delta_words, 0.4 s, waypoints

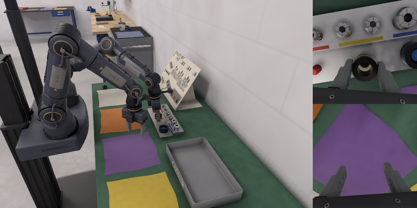R -97 629 810, 1 100 1, 88 0 -48, 64. L 11 688 1030, 14 99 1, 2 0 -100, 41. Base. Camera 1596, 0 51 86, 100 0 0

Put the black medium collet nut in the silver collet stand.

R right 0 L down 8 away 1 ccw 1 close 10 B500500500
